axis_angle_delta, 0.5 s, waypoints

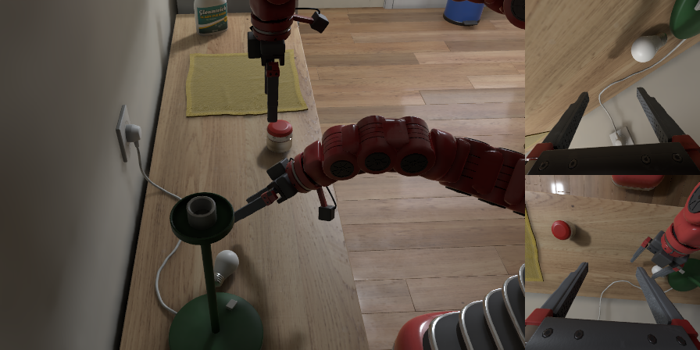R 655 -170 249, 0 0 -100, 0 100 0, 80. L 713 -56 80, 72 -12 -69, 45 83 33, 80. Camera 710 606 785, -4 -73 -68, -100 5 0

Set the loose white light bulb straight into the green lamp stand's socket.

right position: 0.0 0.0 0.0; rotation: -0.83 -0.21 0.52 0.1
left position: 1.1 3.7 -0.1; rotation: 0.66 0.30 -0.69 44.1
